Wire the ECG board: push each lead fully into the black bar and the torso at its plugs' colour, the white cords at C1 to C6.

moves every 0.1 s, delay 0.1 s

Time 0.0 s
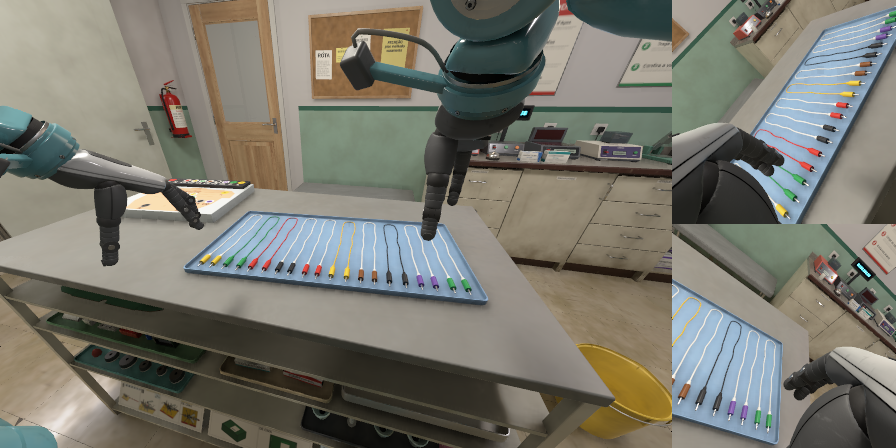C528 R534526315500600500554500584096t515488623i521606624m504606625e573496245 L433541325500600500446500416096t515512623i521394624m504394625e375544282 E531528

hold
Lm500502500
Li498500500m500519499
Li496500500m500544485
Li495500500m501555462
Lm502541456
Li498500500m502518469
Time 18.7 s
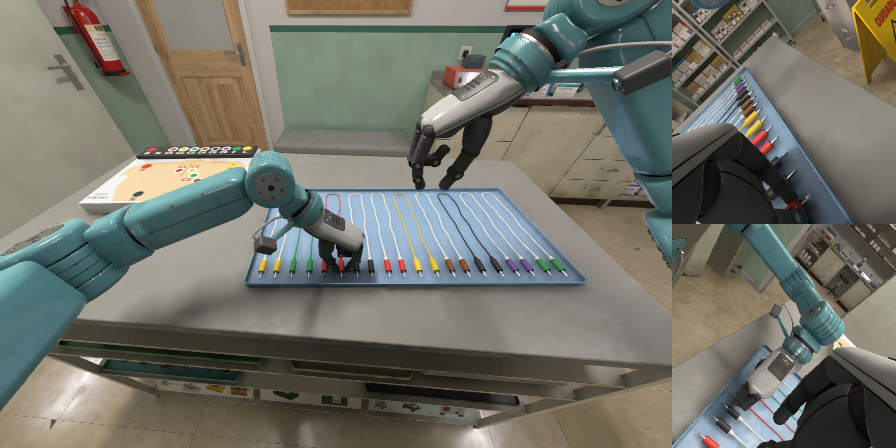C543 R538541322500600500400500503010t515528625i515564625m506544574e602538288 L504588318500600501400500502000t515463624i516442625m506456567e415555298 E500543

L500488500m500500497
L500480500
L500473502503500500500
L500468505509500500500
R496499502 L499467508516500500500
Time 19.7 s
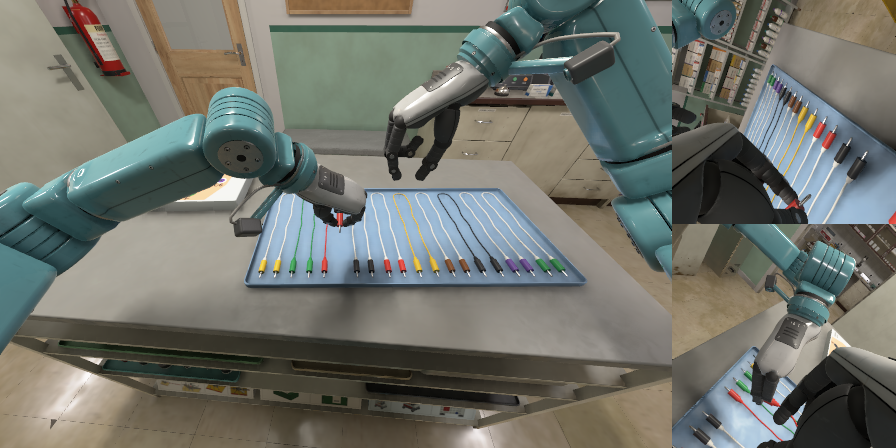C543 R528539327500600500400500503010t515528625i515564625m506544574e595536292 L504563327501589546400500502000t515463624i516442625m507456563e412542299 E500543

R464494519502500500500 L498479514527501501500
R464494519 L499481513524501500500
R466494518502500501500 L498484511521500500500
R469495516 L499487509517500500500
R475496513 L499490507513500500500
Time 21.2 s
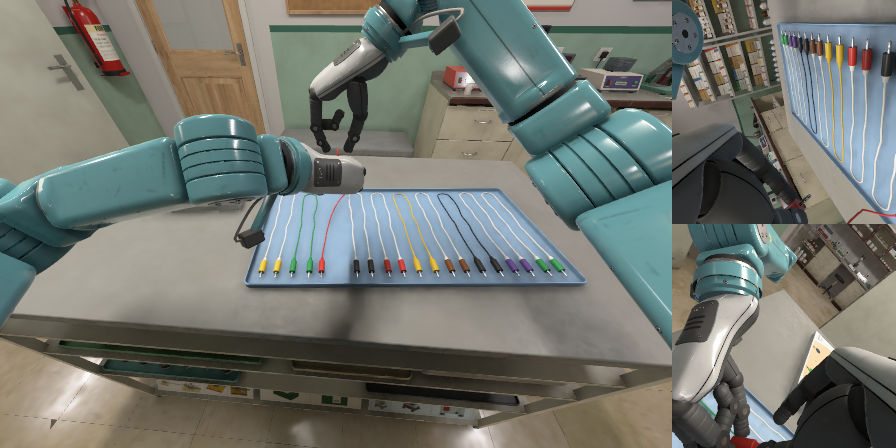C543 R503535341500600504400500503010t515528625i515564625m506544574e568526300 L503549338502551586400500502000t515463624i516442625m507456563e409540298 E500543

hold
Lt502490497m500499499
hold
hold
hold
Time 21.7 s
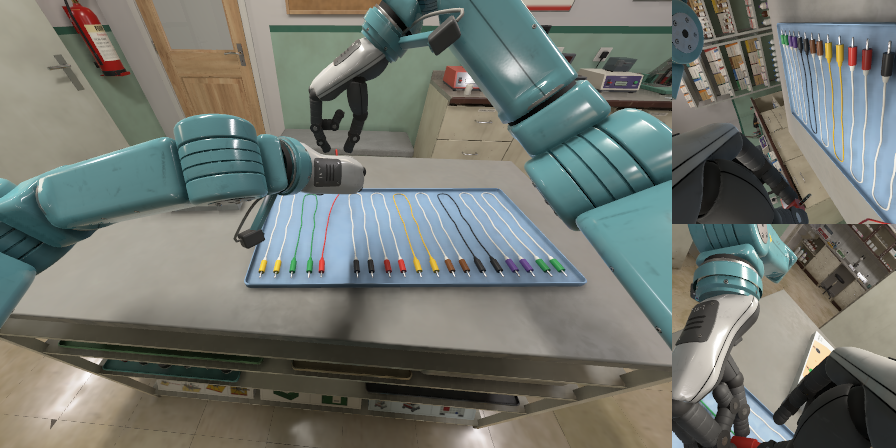C543 R503535341500600504400500503010t515528625i515564625m506544574e568526300 L503549338502551586400500502000t516464624i516442625m507455563e409540298 E500543

hold
hold
hold
hold
hold
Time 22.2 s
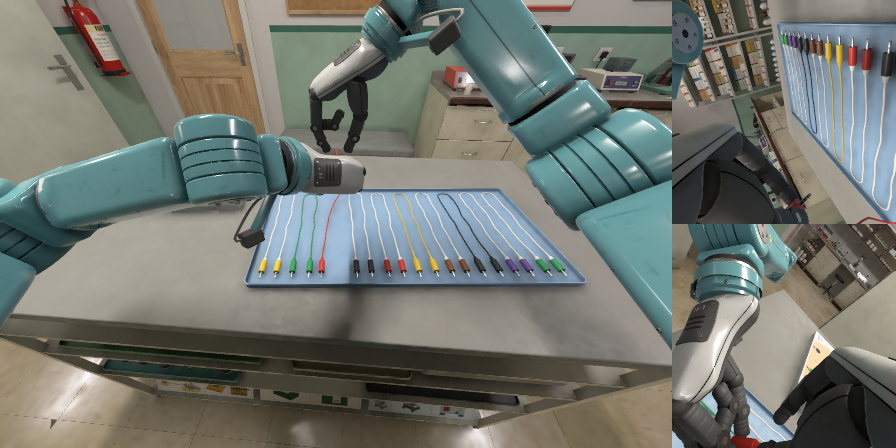C543 R503535341500600504400500503010t515528625i515564625m506544574e568526300 L503549338502551586400500502000t516464624i516442625m507455562e409540298 E500543

R500506501499500500500
R501512501498500500500
R501516502498500500500
R501517502498499501500
R500516501
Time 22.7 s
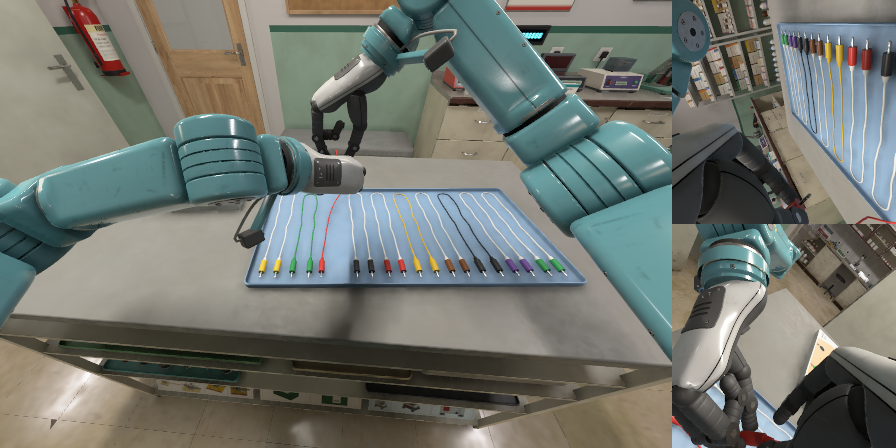C543 R503540342500600501400500502010t515528625i515564625m506544574e568528300 L503549338502551586400500502000t516464624i516442625m507455562e409540298 E500543

R500513500499500500500
R500508500
R500504500
R500502500
hold
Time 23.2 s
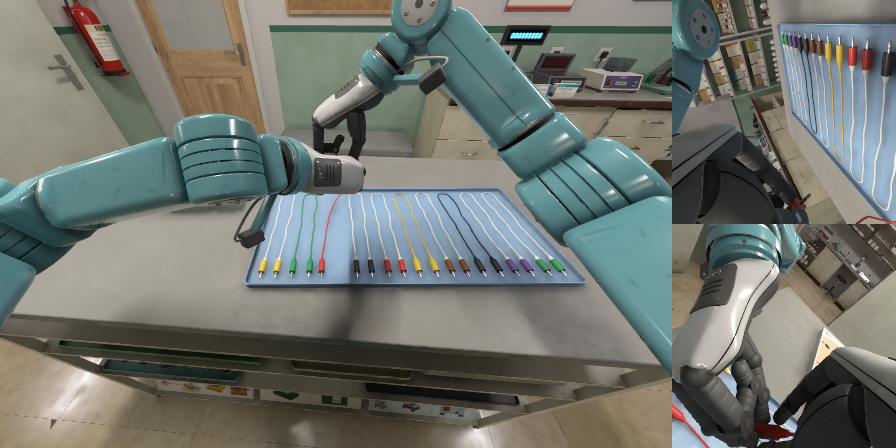C543 R503545342500600500400500502010t515528625i515564625m506544574e569532300 L503549338502551586400500502000t516464624i516442625m507455562e409540298 E500543

hold
Rt500505500i500497500
Rt500507500i500495500
Rt500507500i501494500
Rt500507500i501494500
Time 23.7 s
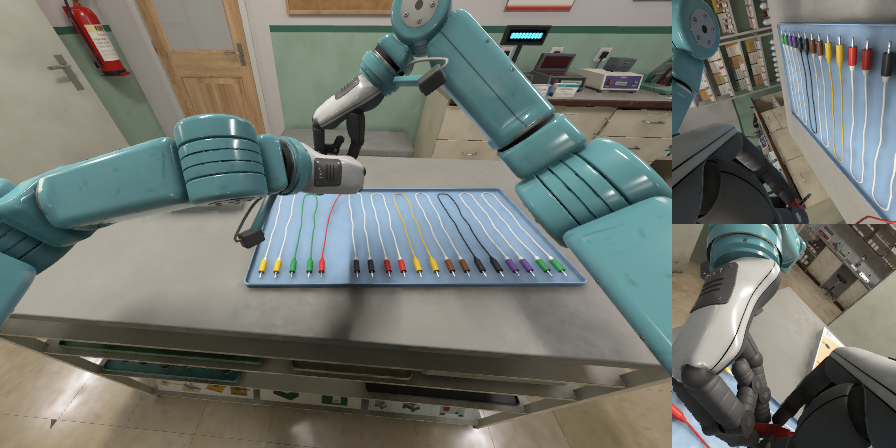C543 R503545342500600500400500502004t515533625i515561626m506544574e569533300 L503549338502551586400500502000t516464624i516442625m507455562e409540298 E500543

Rt500506500i500498500
Rt501506498i501494498m500500499
Rt501511495i502488495m500500497
Rt502516493i503483493
Rm500500497
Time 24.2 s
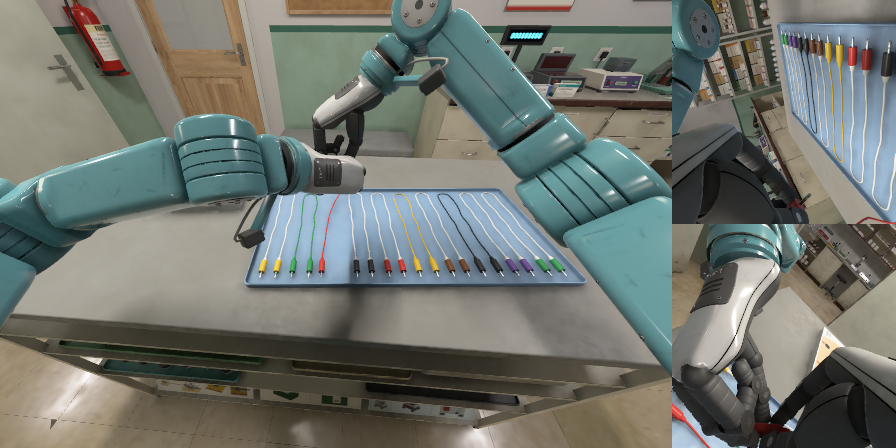C543 R503545342500600500400500502000t515536625i516558625m506544573e569533300 L503549338502551586400500502000t516464624i516442625m507455562e409540298 E500543

Rm500500497
Rm500500497
Rm500500497
hold
Rm500500497
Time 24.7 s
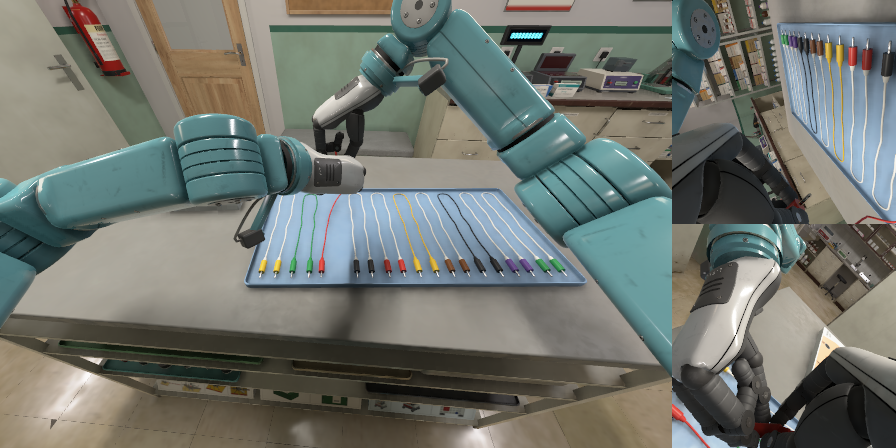C543 R503545342500600500400500502000t515536624i516558625m506544568e569533300 L503549338502551586400500502000t516464624i516442625m507455562e409540298 E500543

Lt501495499i501505499
Rm500500497 Lt501500500i500501500
Lt500501500i500499500
Rm500500497 Lt500502500i500499500
Lt500502500i500498500
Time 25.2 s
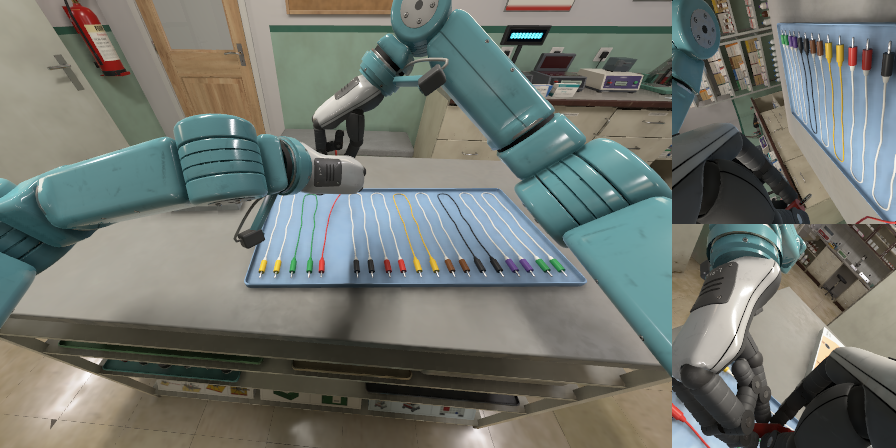C543 R503545342500600500400500502000t515537624i516558625m507544565e569533300 L503549338502551586400500502002t516465625i516440626m507455562e409540298 E500543

Lt500503500i500497500
Li499497499
Lt500503500m500500502
Li499499500
Lm500501507
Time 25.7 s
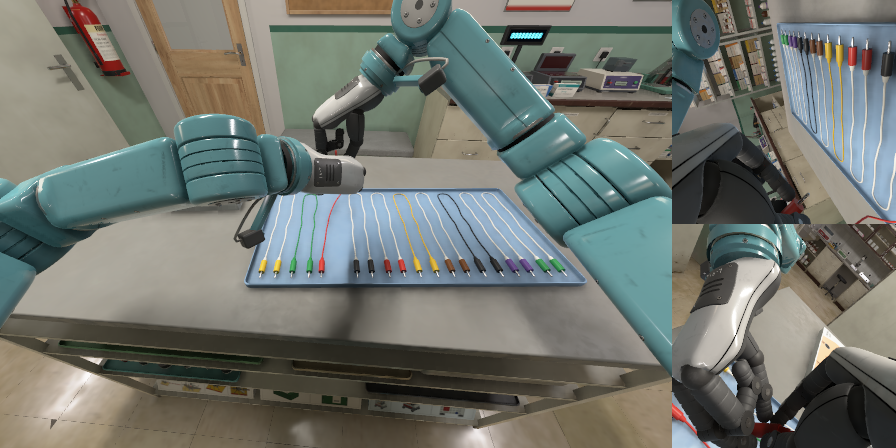C543 R503545342500600500400500502000t515537624i516558625m507544563e569533300 L503549338502551586400500502007t516468625i516437625m507455563e409540298 E500543

L500498497t499501500m500501504
L500495491m500501507
L499493483m500500505
L497494474m500500505
R503500500 L493507470
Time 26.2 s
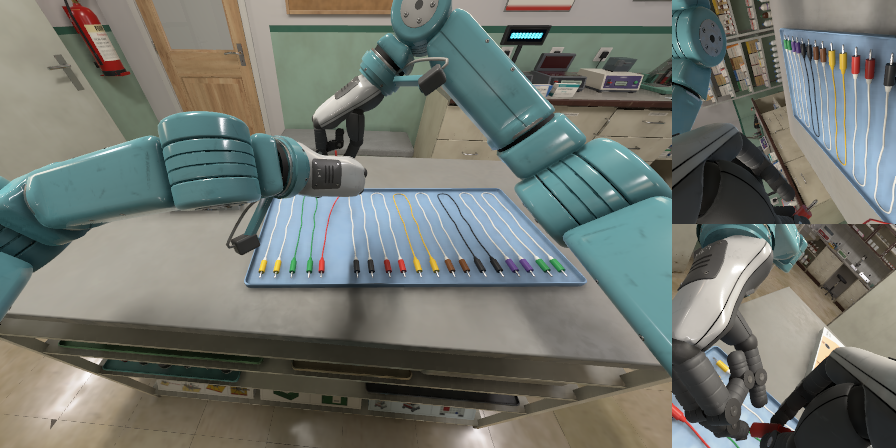C543 R503545342500600500400500502000t515537624i516558625m507544563e569533300 L502547333502551586400500502008t515470625i515437625m507457572e408539298 E500543

R508500499e509498499 L486529472498500500500
R516500499 L484540480491500500500
R524499500 L489535489481500500500
R532499499 L495526496474500500500
R538499499 L498518500472500500500
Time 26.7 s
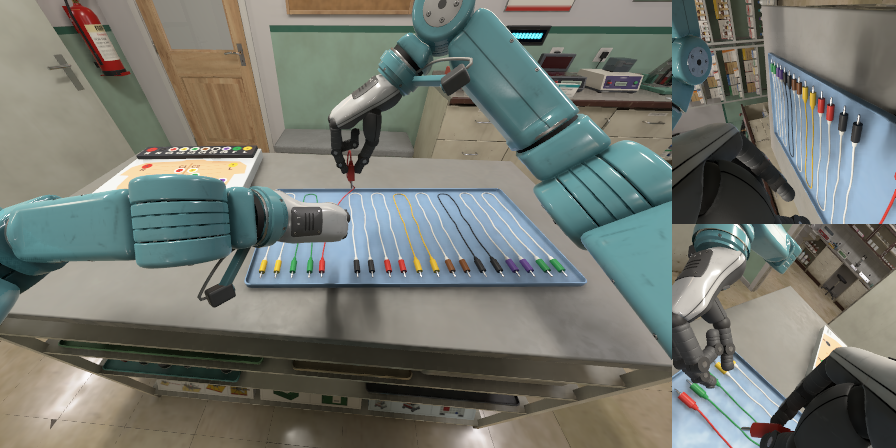C543 R511545341500600500400500502000t515537624i516558625m507544563e575533299 L496562322502565576400500503008t515470625i515437625m507456574e402545294 E500543

R538499498 L499513502471500500500
R535499498 L500511504471500500500e505494504
R528500499 L500511505472500500500t500499500
R519500500 L500512505472500500500
R510499500 L500512504474500499500
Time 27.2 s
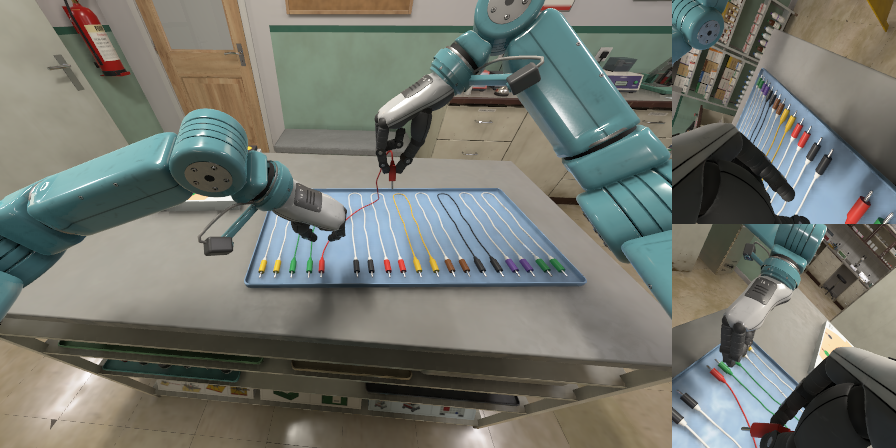C543 R528545340499600500400499502000t515537624i516558625m507544563e587535296 L496570322501594533400500503008t515470625i515437625m507456574e404543295 E500543

R505499500 L500510503479500499500
R501500499 L500508502484500500500
L500505501489500500500
L500503501493500500500
hold
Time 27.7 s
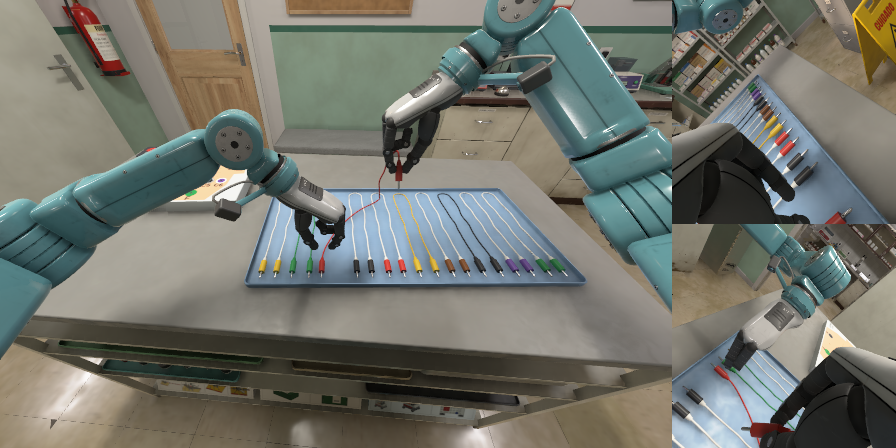C543 R530545340500600500400500502000t515537624i516558625m507544563e589535295 L496574322501600502400501503007t515469624i515437625m507456574e409547297 E500543

hold
hold
L500507499
L499514498500499501500
L499519497
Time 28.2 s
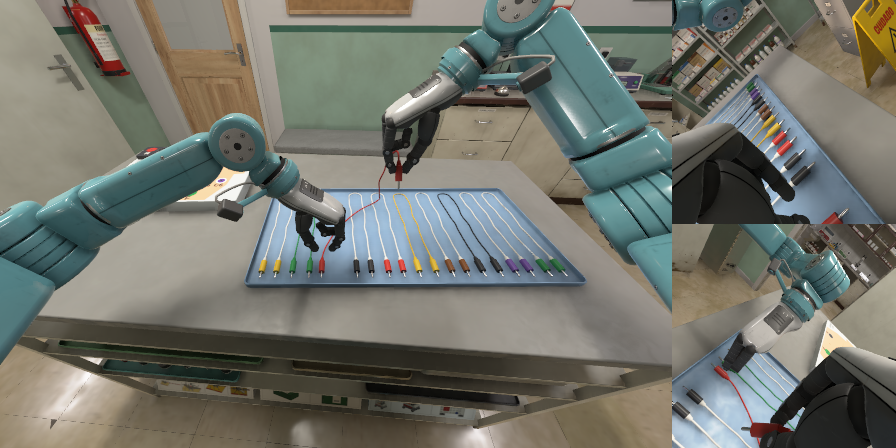C543 R530545340500600500400500502000t515537624i516558625m507544563e589535295 L496577321500600500400500503007t515469624i515437625m507456574e409547297 E500543

L499520497
L499519497
L499516496
L500513496
L500510496
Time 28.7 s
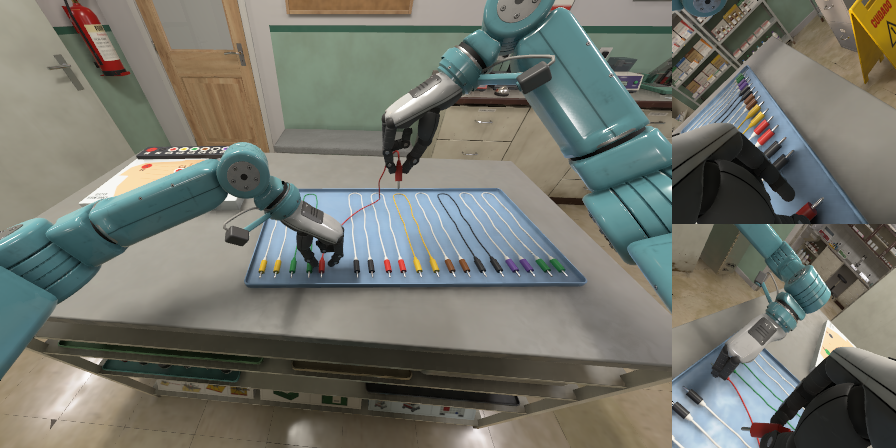C543 R530545340500600500400500502000t515537624i516558625m507544563e589535295 L495586320500600500400500502007t515469624i515437625m507456574e408552295 E500543

L500506497
L500503498
hold
hold
L500501500t500497500i500503500
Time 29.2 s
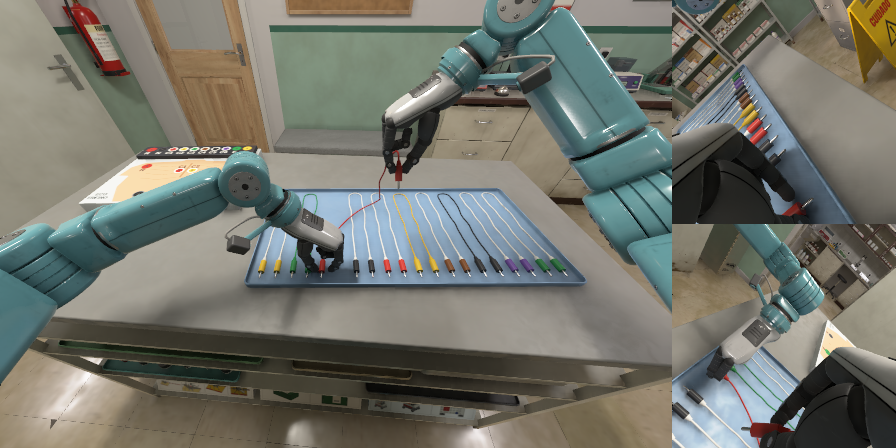C543 R530545340500600500400500502000t515537624i516558625m507544563e589535295 L495588319500600500400500502007t515469624i515437625m507456574e407554295 E500543

Lt500495500i501505500
Lt500495500i501505500
Lt500495500i501506500
Lt500499500i501506500
Lt500497499i500504499
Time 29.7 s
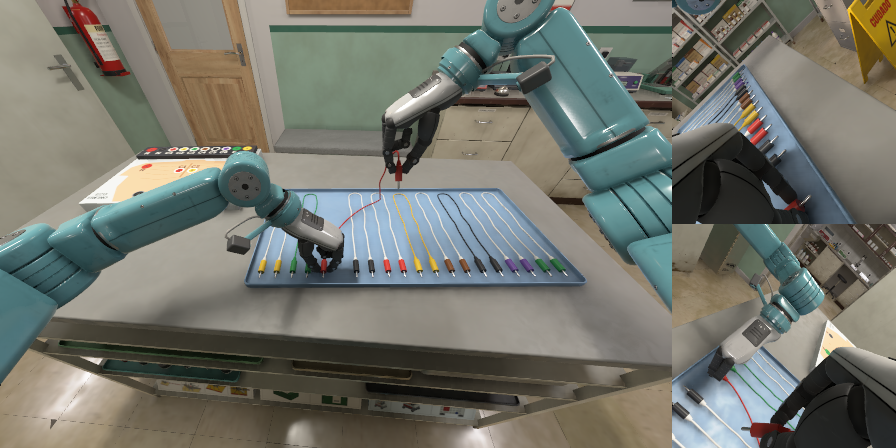C543 R530545340500600500400500502000t515537624i516558625m507544563e589535295 L495588319500600500400500502001t515465625i516441626m507456574e407554295 E500543

Lt500493497i501508497m500500498
Lt501488496i502510496m500500497
Li502510496m500500497
Li502511496m500500497
Lm500500497
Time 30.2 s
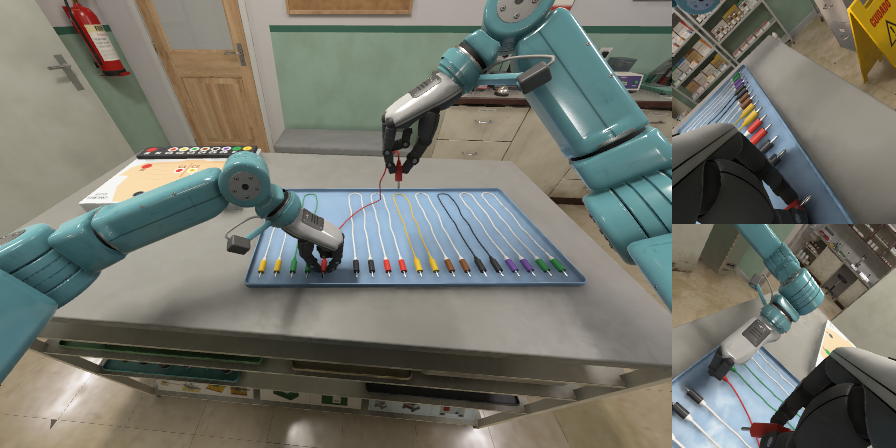C543 R530545340500600500400500502000t515537624i516558625m507544563e589535295 L495588319500600500400500502000t515464624i516442626m507456571e407554295 E500543

Lm500500497
hold
Lm500500497
L500499500
L500495500
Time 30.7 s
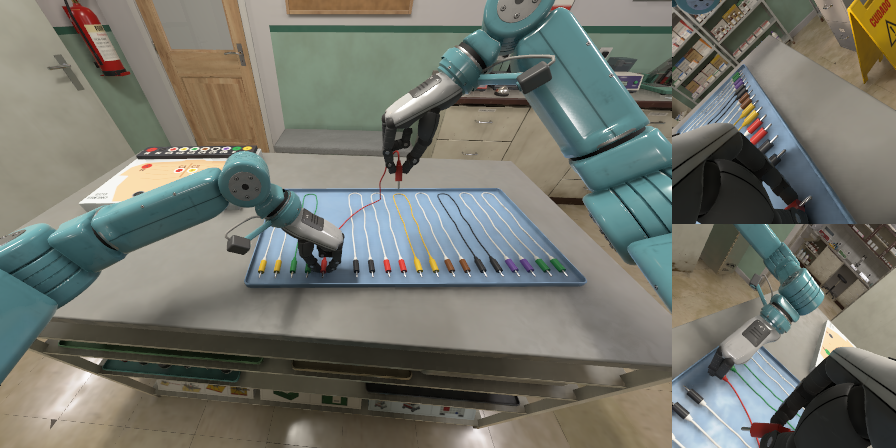C543 R530545340500600500400500502000t515537624i516558625m507544563e589535295 L495588319500600500400500502000t515464624i516442625m507456566e407554295 E500543

R504500503501501500500 L500488500m500500497
R511499508503504499500 L500481500e500487503
R520498515506508498500 L502474503502501500500
R529498520508511497500 L506469510506502499500m500499499
R534499524510512497500 L511466520511504498500
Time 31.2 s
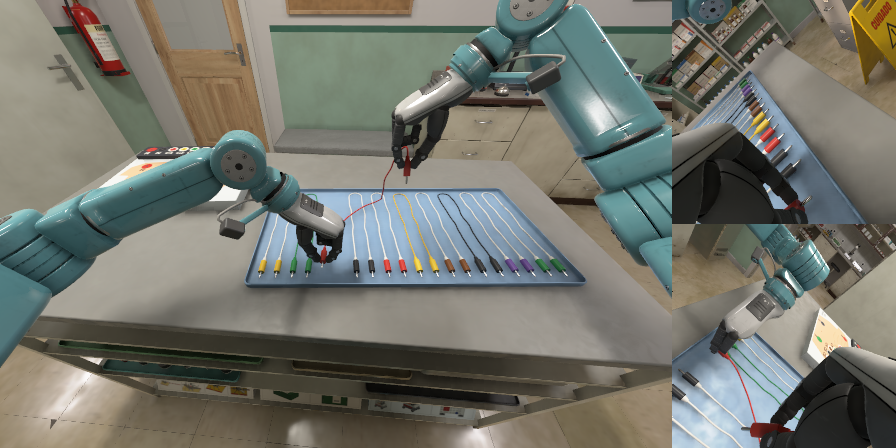C543 R537544345502600506401501510000t515537624i516558625m507544563e591535294 L496579320500600502400500503000t515464624i516442625m507456563e408549296 E500543

R535499525510513497500 L517466530516506497500
R534498525510513497500e517495491 L520468537520507497500
R534498525510513497500 L522468539522508496500
R535498525511513497500 L522469540523508496500
R535498525510513496500 L522469541523508496500
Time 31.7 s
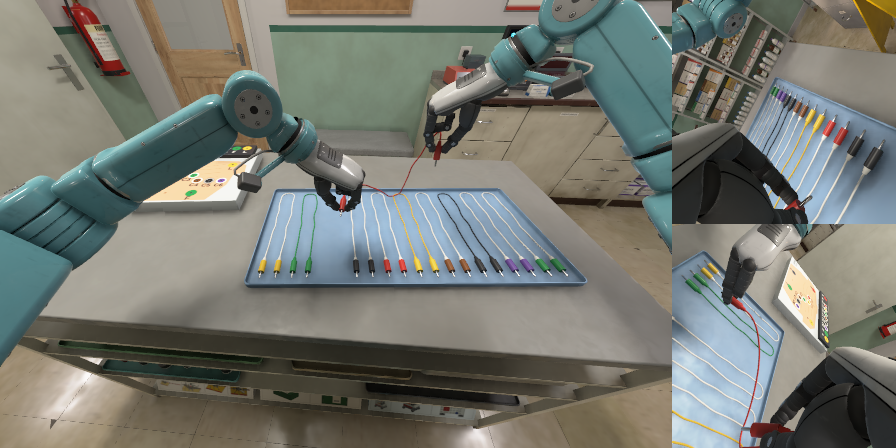C543 R556543358511597522406503533000t515537624i516558625m507544563e599533289 L506561338509594533401504516000t515464624i516442625m507455563e417541301 E500543

R534498525510513496500 L522470541523508495500e521488506
R534498525510513497500 L522470541523508495500
R534499525510513497500 L521472539523507496500
R534499525510512496500 L519475536521506496500
R533499525510512496500 L516478531517506497500t502489497
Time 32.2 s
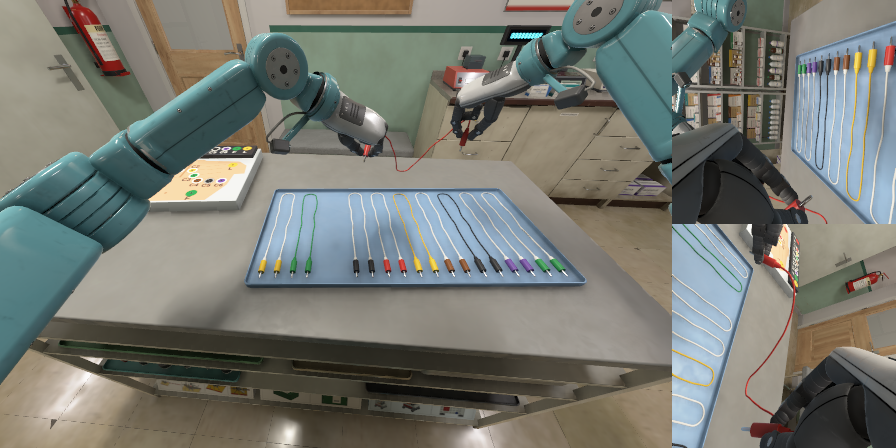C543 R575542371524591534417501555000t515537624i516558625m507544563e604533287 L519545360523572565405502531000t515464624i516442625m507455563e429536303 E500543

R530498523510511497500 L513482525514505497500
R524499518508509498500 L510487519511503498500
R516499512505507498500 L507491513508502498500
R509500507503504499500t503516495m500501500 L504494508505501499500
R503499503
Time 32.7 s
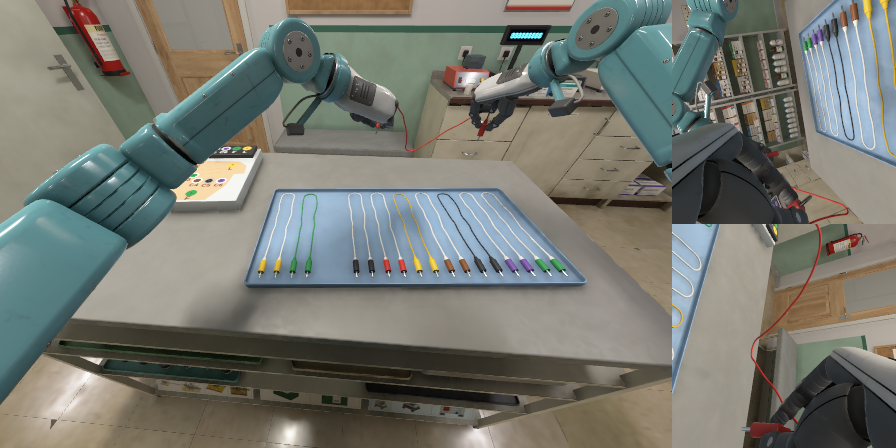C543 R588541380534585541426497568000t515537624i516558625m507544563e605533286 L525537371531558576407500538000t516464624i516442625m507455563e438534304 E500543

hold
hold
hold
hold
hold
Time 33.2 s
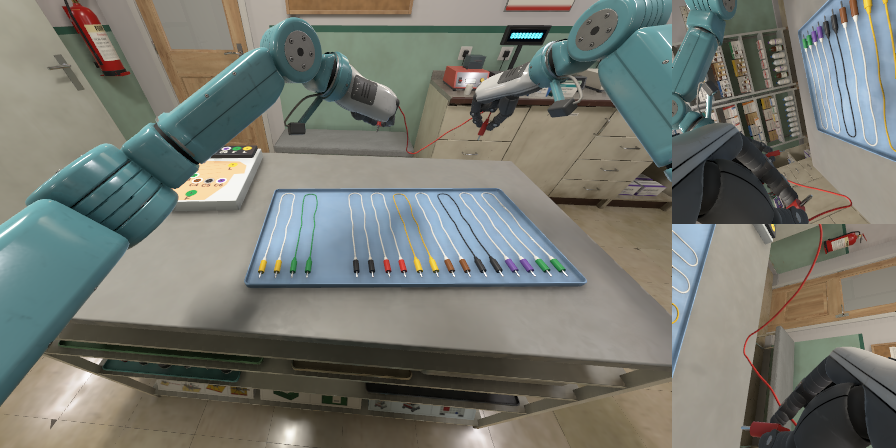C543 R589541381535584541427496568000t516536625i516558625m507545563e605533286 L525536372531556577407499538000t516464624i516442625m507455563e439534304 E500543

hold
hold
B500501500
B502506502
B505512504
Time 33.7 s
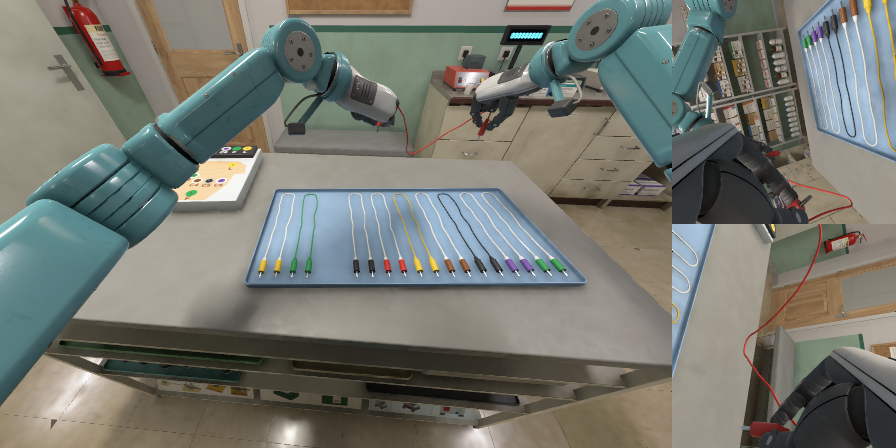C543 R589541381535584541427496568000t516536625i516558625m507545563e605533286 L525536372531556577407499538000t516464624i516442625m507455563e439534304 E500543

R498500501500500499500 B507518507
B509524509
B511530510
B513536512
B515541514
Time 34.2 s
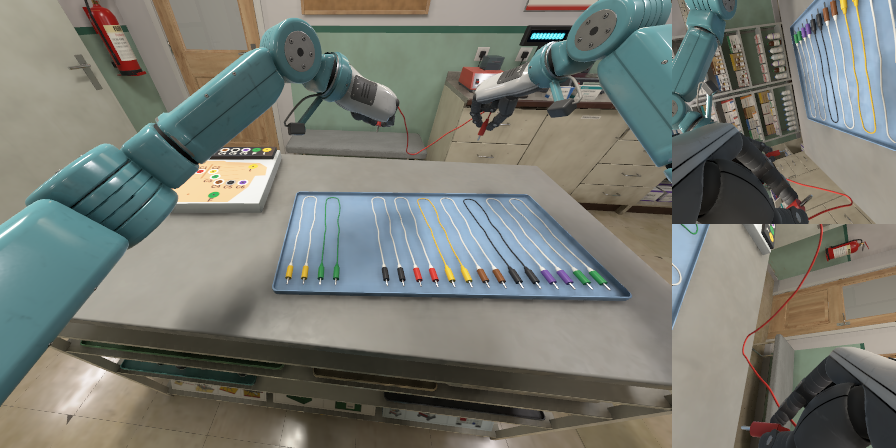C543 R589541381535584541427497568000t516536625i516558625m507545563e607533285 L525536372531556577407499538000t516464624i516442625m507455563e441534304 E500543

B517545515
B518549517
B519553519
B521556520
B522559520
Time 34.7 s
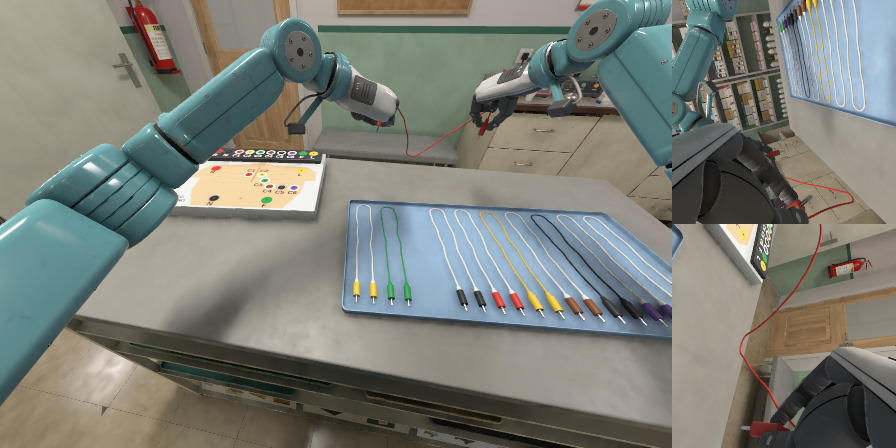C543 R589541381535584541427497568000t516536625i516558625m507545563e608533284 L525536372531556577407499538000t516464624i516442625m507455563e442534303 E500543

B523562521
B523564522
B523565523
B524566523
B524567523
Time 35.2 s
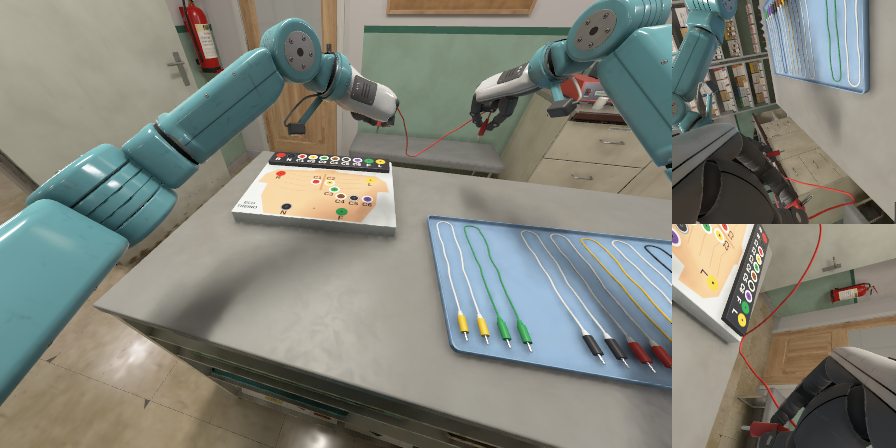C543 R589541381535584541427497568000t516536625i516558625m507545563e609533283 L525536372531556577407499538000t516464624i516442625m507455563e443534303 E500543

Rt501516494 B524566523
B524565523
B523564522
B522562521
B522560520
